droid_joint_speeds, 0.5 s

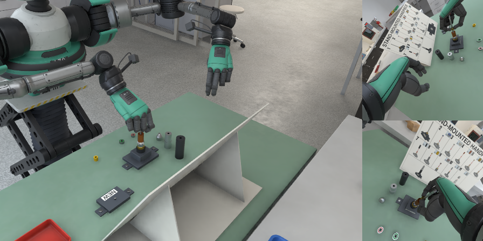R joints 97 32 -87 114 -129 80 -93, 503 13 105, 3 14 -99, 100 0 3, 1, tips 17 34 106, 18 58 108, 6 44 66, -10 42 59, -21 40 53. L joints 118 63 -102 88 118 -63 -34, 564 263 175, 1 -1 -100, -58 82 -1, 28, tips 15 -25 124, 24 -69 126, 7 -68 125, -10 -40 66, -21 -39 59. Torso joints 221. Base. Camera 1066 -528 656, -51 66 -55, 76 64 6

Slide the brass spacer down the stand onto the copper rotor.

[-0.09, 0.07, -0.01, 0.03, -0.08, -0.15, 0.04, 0.98, 0.000, -0.005, 0.002, -0.001, 0.008, 0.003, 0.000, 0.000, 0.000, 0.000, 0.000, 0.000, 0.000, 0.000, 0.000, 0.00, 0.00, 0.00, 0.00, 0.00, 0.00, 0.00, 0.71, 0.000, 0.000, 0.000, 0.000, 0.000, 0.000, 0.000, 0.000, 0.000, 0.000, 0.000, 0.000, 0.000, 0.000, 0.000, 0.000, 0.000, 0.000, 0.000]
